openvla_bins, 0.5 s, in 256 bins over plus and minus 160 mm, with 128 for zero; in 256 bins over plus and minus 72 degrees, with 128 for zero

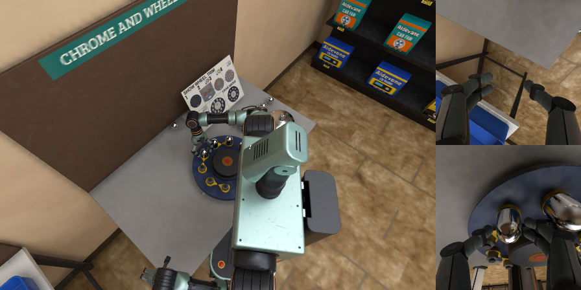R -79 40 1371, 19 71 67, 83 -48 28, 52, tips 0 -35 145, 12 34 147, -12 34 147. L -255 548 989, -35 44 83, 87 48 11, 52, tips 0 35 146, 12 -34 146, -12 -34 146. Base. Camera 1292, 0 -50 -87

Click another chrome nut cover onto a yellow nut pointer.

127 109 104 127 118 120 106 128 128 128 128 128 128 128 128 128 128 128 128 128 128 128 107 128 128 128 128 128 128 128 128 128 128 128 128
